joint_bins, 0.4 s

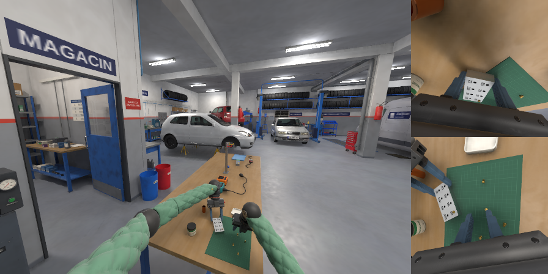R joints 44 2 -43 86 -147 86 33, 863 181 915, 32 37 -87, 32 -91 -27, 28. L joints 65 32 -62 56 -96 104 -128, 928 334 880, -35 -22 -91, 52 -85 0, 56. Torso joints 742. Camera 151 45 1561, 89 43 -15, 43 -90 0

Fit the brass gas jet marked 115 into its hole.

149 133 109 114 150 157 179 65 128 128 128 128 128 128 128 106 127
